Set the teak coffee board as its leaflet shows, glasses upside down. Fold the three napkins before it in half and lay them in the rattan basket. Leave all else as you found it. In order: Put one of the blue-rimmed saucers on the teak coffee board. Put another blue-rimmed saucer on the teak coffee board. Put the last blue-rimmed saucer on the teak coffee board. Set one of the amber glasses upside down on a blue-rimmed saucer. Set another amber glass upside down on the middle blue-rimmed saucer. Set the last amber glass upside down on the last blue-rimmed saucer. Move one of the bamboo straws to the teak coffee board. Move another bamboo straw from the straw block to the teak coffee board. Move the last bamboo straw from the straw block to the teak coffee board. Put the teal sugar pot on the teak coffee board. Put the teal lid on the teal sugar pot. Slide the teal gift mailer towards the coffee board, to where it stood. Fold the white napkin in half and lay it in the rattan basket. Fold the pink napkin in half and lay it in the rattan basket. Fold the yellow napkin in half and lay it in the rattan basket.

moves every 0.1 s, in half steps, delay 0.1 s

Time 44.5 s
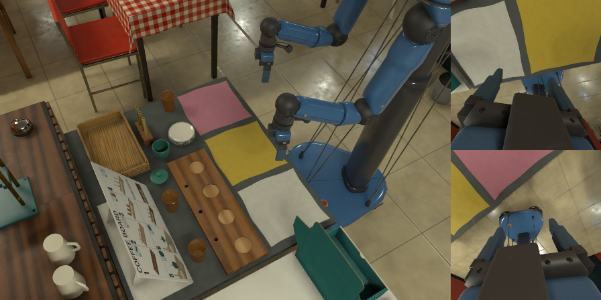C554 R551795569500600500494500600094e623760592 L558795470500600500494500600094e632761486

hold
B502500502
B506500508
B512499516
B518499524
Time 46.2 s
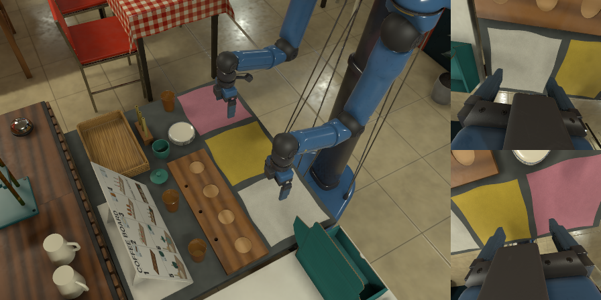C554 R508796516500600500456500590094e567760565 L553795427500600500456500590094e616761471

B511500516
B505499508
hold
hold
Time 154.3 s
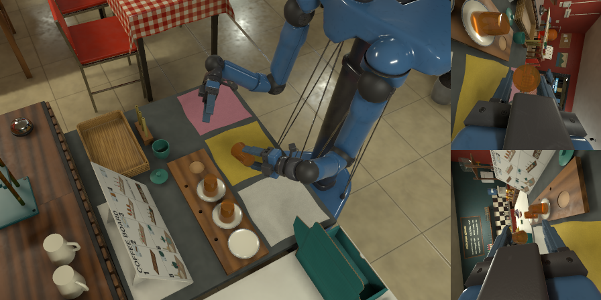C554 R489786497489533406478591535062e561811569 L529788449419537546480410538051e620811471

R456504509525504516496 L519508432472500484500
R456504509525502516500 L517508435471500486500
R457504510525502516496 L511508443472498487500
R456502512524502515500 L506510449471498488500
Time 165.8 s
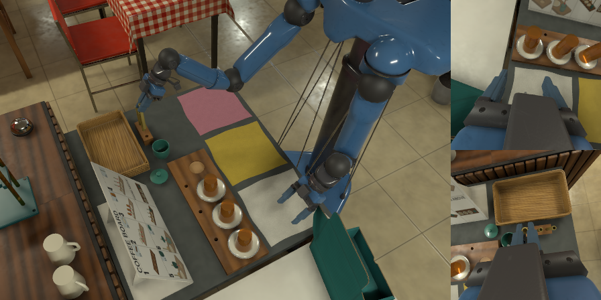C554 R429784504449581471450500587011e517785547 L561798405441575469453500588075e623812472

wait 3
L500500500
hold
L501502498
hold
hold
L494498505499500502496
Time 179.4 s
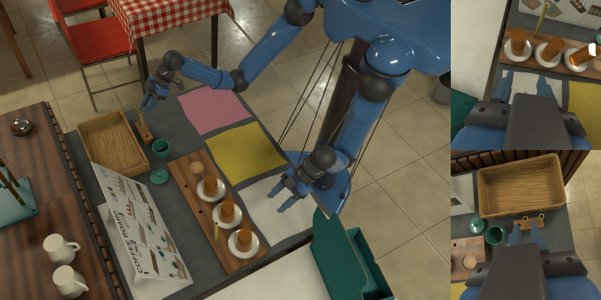C554 R431796515449581471450500587024e523793554 L552798413441574468452500588051e623812474

R488518493
R486518492
R488518493
R488520493
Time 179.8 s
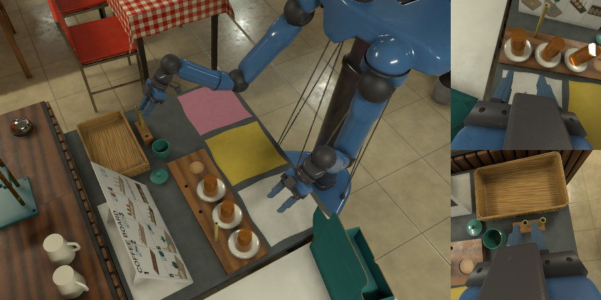C554 R428800513449581471450500587024e523792554 L552798413441574468452500588051e623812474

R488518493
R489514494499500502500
R494510495
R497506498
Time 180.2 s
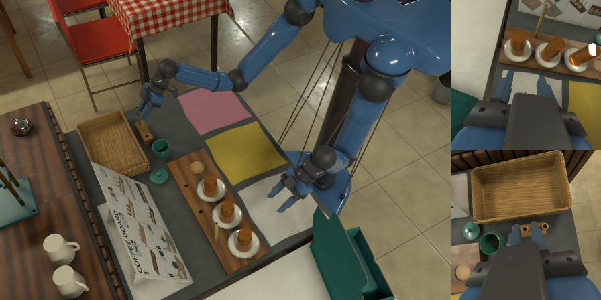C554 R425804512449581471450500587024e523792554 L552798413441574468452500588051e623812474

hold
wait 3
R500498500500500500494
hold
hold
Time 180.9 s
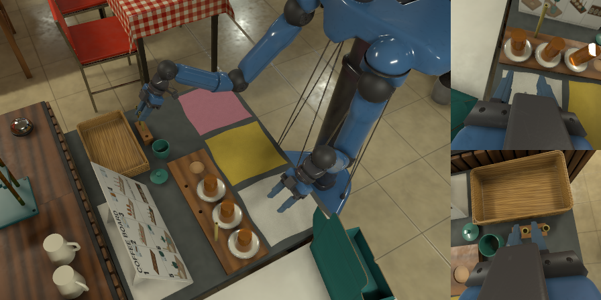C554 R425804512449581471450500587024e523792554 L552798413441574468452500588051e623812474

R500500500500500500494
hold
R500500500500500500495
hold
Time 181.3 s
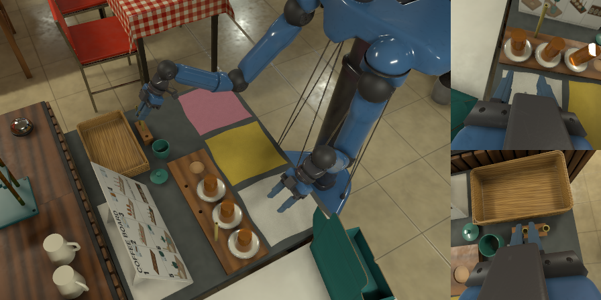C554 R425804512449581471450500587011e523792554 L552798413441574468452500588051e623812474

R502500501500500500497
hold
R500500500500500500497
R500500500500500500497
R500500500500500500497
R500500500500500500497
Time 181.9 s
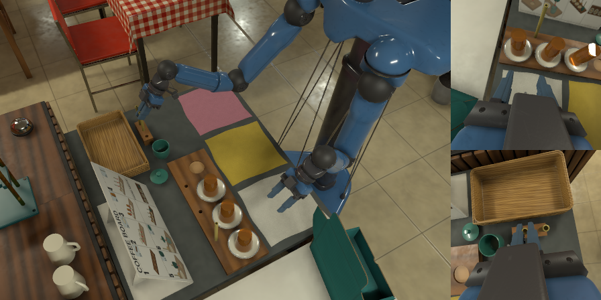C554 R425804512449581471450500587011e523792554 L552798413441574468452500588051e623812474

R500500500500500500497
R500500500500500500497
R500496500500500500497
R500490500500500500497
R500480500500500500497
R500472500500500500497
R500468500500500500497
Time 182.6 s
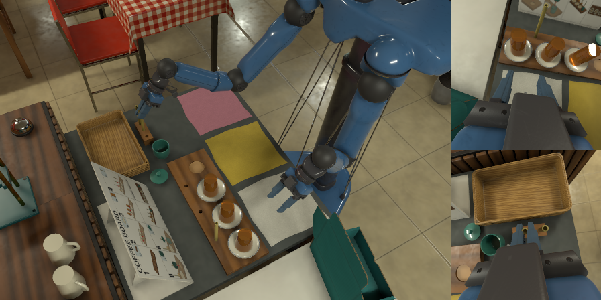C554 R425801512449581471450500587011e521791553 L552798413441574468452500588051e623812474

R500468500500500500497
R500472500500500500497
R500478500500500500497
R502486501500500500497
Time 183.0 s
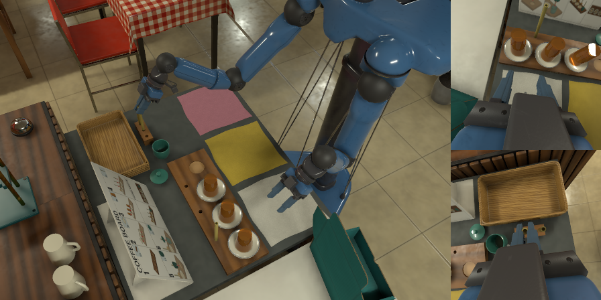C554 R425794512449581471450500587011e519789552 L552798413441574468452500588051e623812474

R500494500500500500497
R500498500500500500497
R500500500500500500497
R502500501500500500497
R501490498500500500497
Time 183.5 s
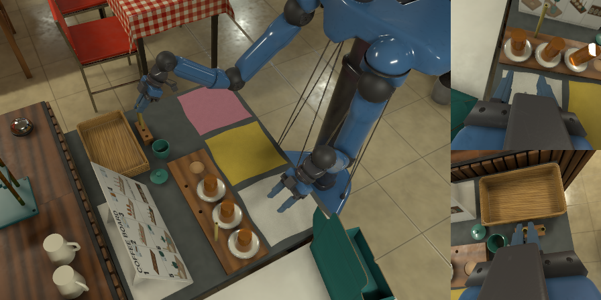C554 R425794512449581471450500587011e519789552 L552798413441574468452500588051e623812474

R502474497500500500497
R506462492500500500497
R512452484500498500497
R523458467500496500497
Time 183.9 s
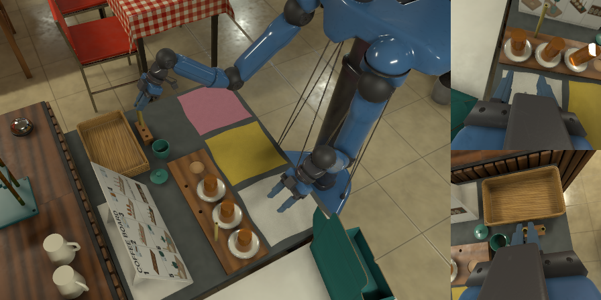C554 R426788510449581470450500587011e517786550 L552798413441574468452500588051e623812474

R536478449500496500497
R543492440500494497497
R544496438500494497497
R544496438500494500497
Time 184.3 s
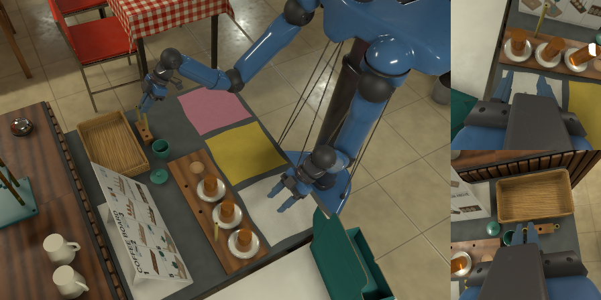C554 R434783499451581468446500584011e519786544 L552798413441574468452500588051e623812474

R546498439500492500497
R545496441500492500500
R544496438498494499500
R545496437498494499497
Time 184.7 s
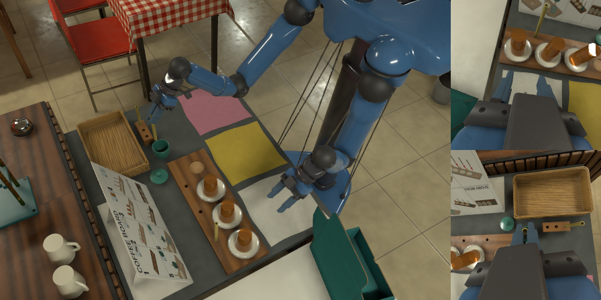C554 R444783485452581466442500582011e524786538 L552798413441574468452500588051e623812474

R544496438500492500497
R544498438500492500497
R543500437500490500500
R541502436500488500500
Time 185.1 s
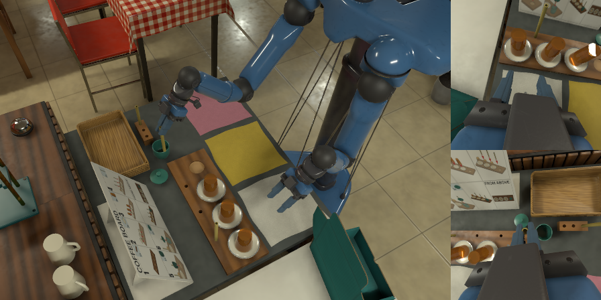C554 R455782470455581463437501577011e528786532 L552798413441574468452500588051e623812474

R541506436498488499497
R541506436498488499497
R541506436500488500497
R539506435500488500497
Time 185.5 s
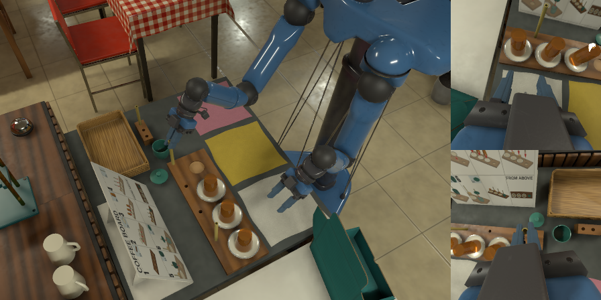C554 R463783457459581459431501572011e532784526 L552798413441574468452500588051e623812474

R541506436500488500500
R541504436499488502500
R541506436500486500497
R541506436500486500500
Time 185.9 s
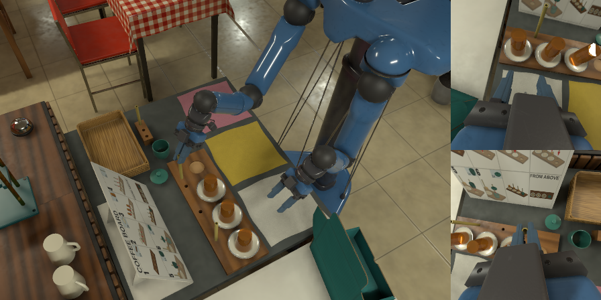C554 R473785441463581455423501564011e535782520 L552798413441574468452500588051e623812474

R541506436498488499497
R540510437498490499497
R542520441500490500497
R540530450499492502497
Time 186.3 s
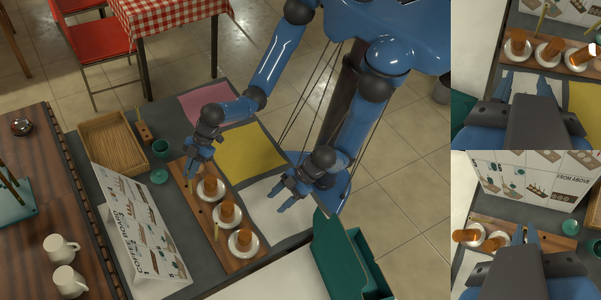C554 R481787428467581452419501558011e539779514 L552798413441574468452500588051e623812474

R537538458
R527542470500498500497
R513540490500498500497
R503528500500498500497
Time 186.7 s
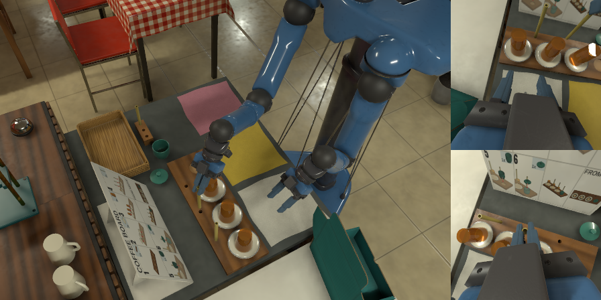C554 R488796420468581451417501556011e543780513 L552798413441574468452500588051e623812474

R499512502
hold
hold
hold
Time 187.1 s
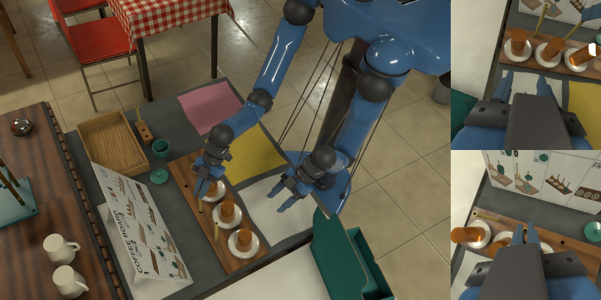C554 R488799420468581451417501555011e543781514 L552798413441574468452500588051e623812474

hold
R500500500
R500502500
hold
R500500500
hold
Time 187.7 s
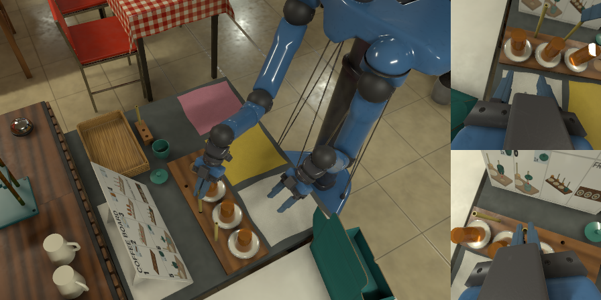C554 R488799420468581451417501555011e543781514 L552798413441574468452500588051e623812474

hold
R500500500
R500502500
R500504500
R502506501
R502508501
R500508500
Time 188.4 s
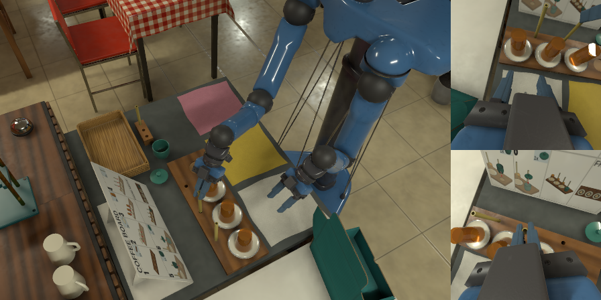C554 R488801420468581451417501555011e543781514 L552798413441574468452500588051e623812474

R500506500
R500506500
R500506500
R500506500
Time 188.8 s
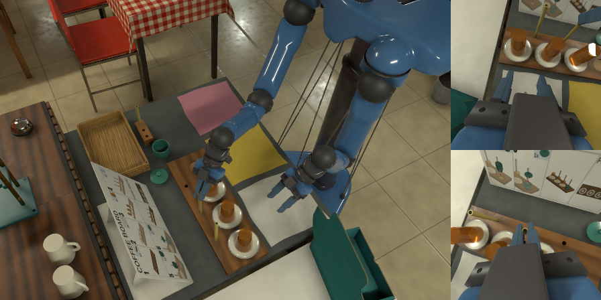C554 R488802420468581451417501555011e543782514 L552798413441574468452500588051e623812474

R500506500
R500508500
R500508500
R500506500
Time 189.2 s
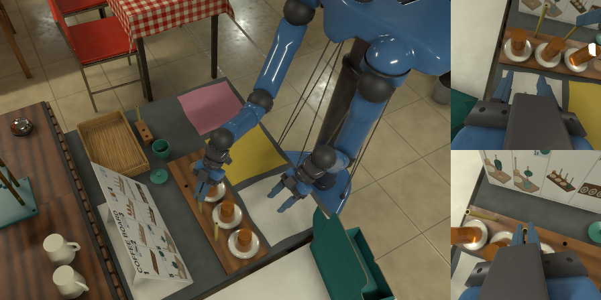C554 R488804420468581451417501555011e543782515 L552798413441574468452500588051e623812474

R500506500
R500506500
hold
hold
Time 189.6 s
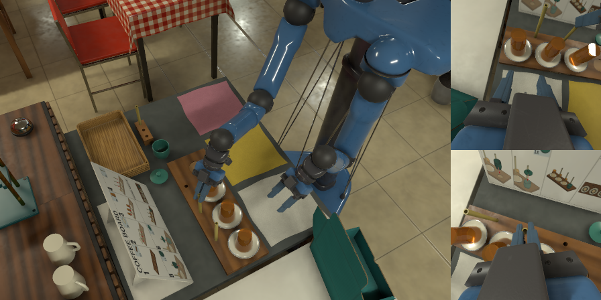C554 R488804420468581451417501555011e543782515 L552798413441574468452500588051e623812474

hold
R500500500
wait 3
R500502500500500500513
R500504500
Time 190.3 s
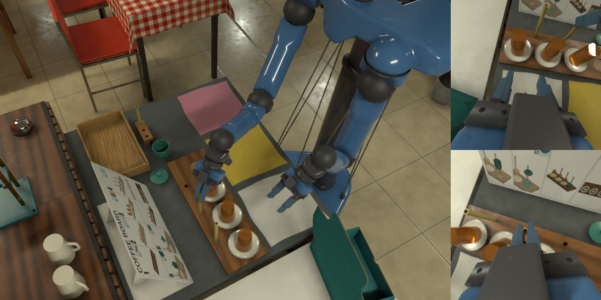C554 R488804420468581451417501555011e543782515 L552798413441574468452500588051e623812474

R500506500
hold
hold
hold
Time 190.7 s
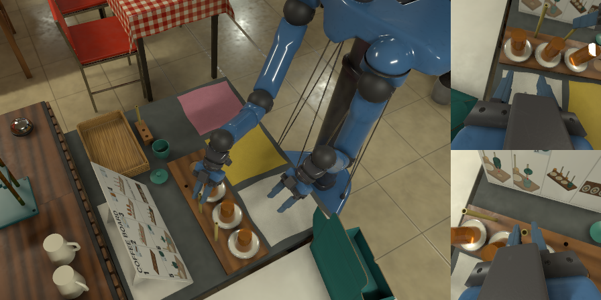C554 R487805420468581451417501555024e543782515 L552798413441574468452500588051e623812474

hold
hold
hold
hold
R504480505
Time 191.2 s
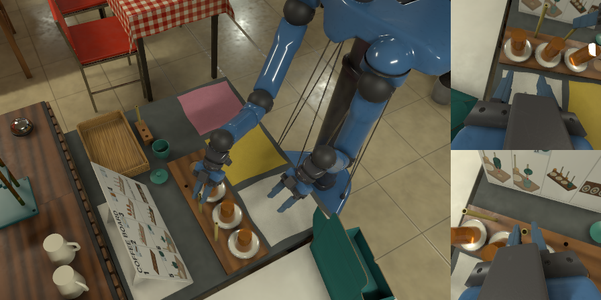C554 R488805420468581451417501555024e543782515 L552798413441574468452500588051e623812474

R508458513
R508440526500502500500
R501436538500504500500
R478458559500506500500
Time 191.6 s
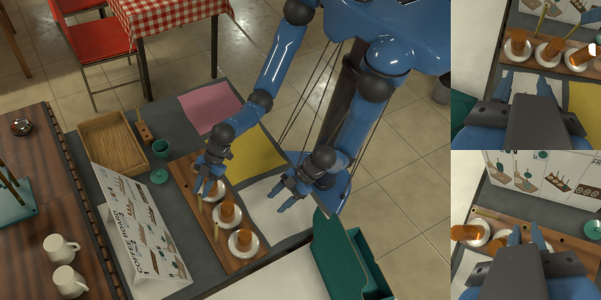C554 R489794425467581451417501556024e543783515 L552798413441574468452500588051e623812474

R456486575500508500500
R446498585500510500500
R445500586500512500500
R446498585500512500500
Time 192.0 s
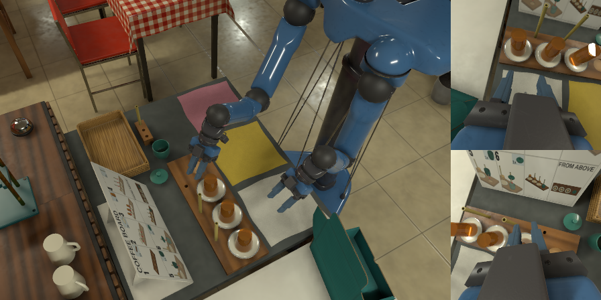C554 R478792443464581453422501562024e539788524 L552798413441574468453500588051e623812474

R447498583500512500500
R447498583500512500500
R447498583502510501500
R449500584503510500500
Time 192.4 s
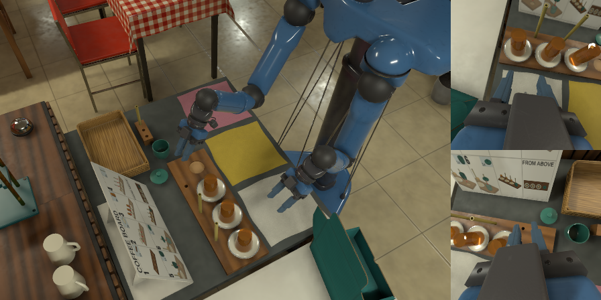C554 R466791461460581457427501569024e535791532 L552798413441574468452500588051e623812474

R449500584501512498500
R447498583500512500500
R446498585500512500500
R446498585502510501500
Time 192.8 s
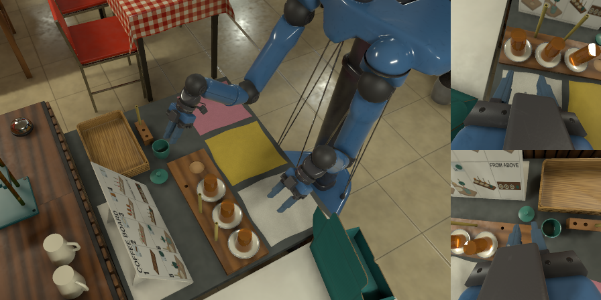C554 R454791480457581461434501575024e531793540 L552798413441574468453500588051e623812474

R449498584502510501500
R449498584500512500500
R447498583500512500500
R447498583500512500500
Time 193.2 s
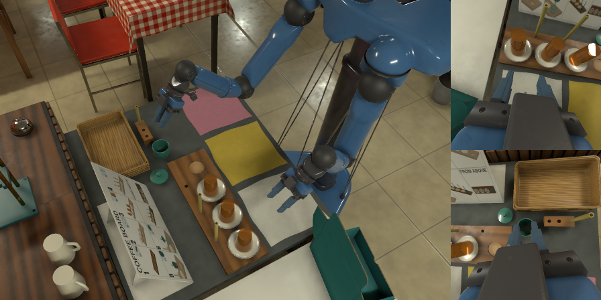C554 R443791499453581464440501580024e526793548 L552798413441574468453500588051e623812474

R447500583502510501500
R449510581502512501500
R449520577500512500500
R459522561500510500500
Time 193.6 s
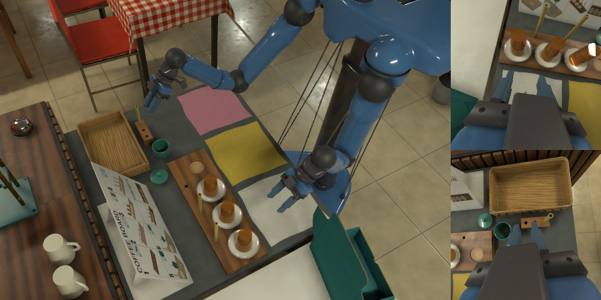C554 R433792515451581468446500584024e522792556 L552798413441574468452500588051e623812474

R470516543499508502500
R486508522
hold
R500498500
